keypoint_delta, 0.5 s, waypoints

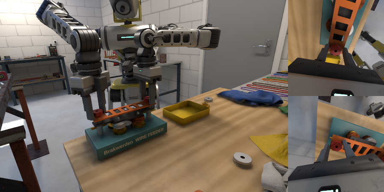R -155 202 454, 1 100 0, 45 0 89, 43. L 4 202 559, 0 100 0, -55 0 84, 45. Base. Camera 327, -1 32 95, 100 5 0

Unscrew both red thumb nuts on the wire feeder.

R500500500521500538478500462 L500499500522501461477500538 B500500500
